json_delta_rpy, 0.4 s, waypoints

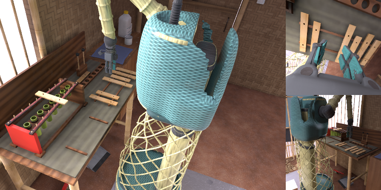R 464 -240 187, -1 0 -100, -5 -100 0, 49. Base. Camera -59 1007 1084, 16 -75 -64, -95 -28 10

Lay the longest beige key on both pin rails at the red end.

{"arm": {"position": {"x": -30.8, "y": -71.4, "z": -89.3}, "rotation": {"roll": -0.3, "pitch": 0.0, "yaw": 0.0}}}
